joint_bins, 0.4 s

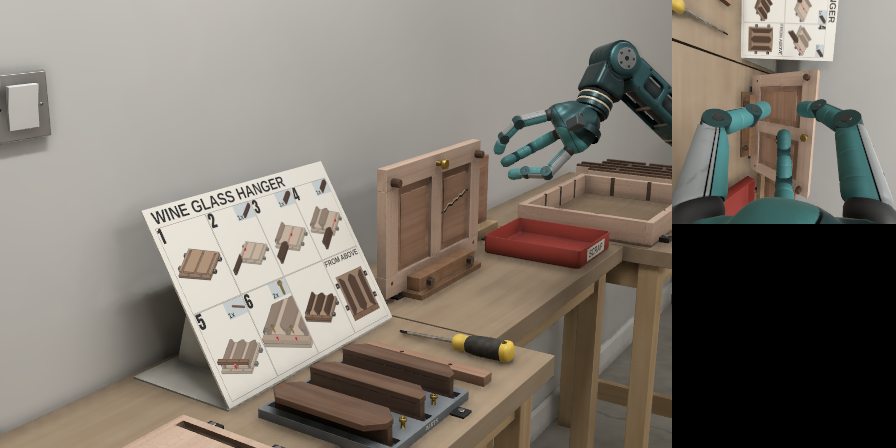R joints -105 2 129 20 -98 50, -44 428 271, -4 86 -50, 66 40 63, 37, tips 0 -27 153, 23 13 153, -23 13 153. Torso joints 811. Base. Camera -1587 498 574, 95 14 -26, 15 -99 -1

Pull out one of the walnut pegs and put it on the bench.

106 125 91 91 213 157 7 128 134 126 119 123 124 137 123 124 128 128 128 128
